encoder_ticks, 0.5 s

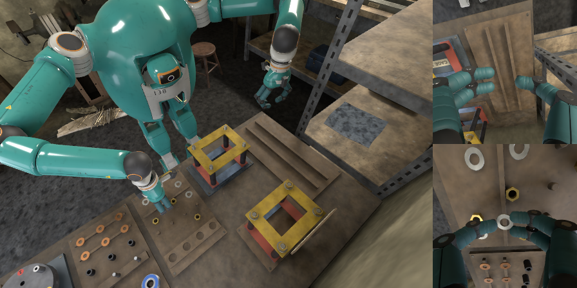R joints 74 66 -76 104 82 -74 55, 450 -256 31, 0 0 -100, 100 -1 0, 16, tips 0 -19 130, 12 14 130, -12 14 130. L joints 86 71 -67 107 -85 89 130, 454 241 176, 1 -1 -100, 26 97 0, 27, tips 0 23 129, 12 -22 130, -12 -22 130. Torso joints 476. Base. Camera 794 -251 705, -49 34 -80, 62 79 -5
2892,2805,1185,3229,2986,1201,2671,16,0,-19,130,12,14,130,-12,14,130,3029,2853,1282,3262,1083,3062,3530,27,0,23,129,12,-22,130,-12,-22,130,476,0,0,2048

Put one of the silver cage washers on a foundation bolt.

3017,2726,1224,3226,3062,1083,2758,1,0,-15,128,12,12,129,-12,12,129,3044,2857,1263,3263,1090,3052,3529,27,0,23,130,12,-22,130,-12,-22,131,475,0,0,2048
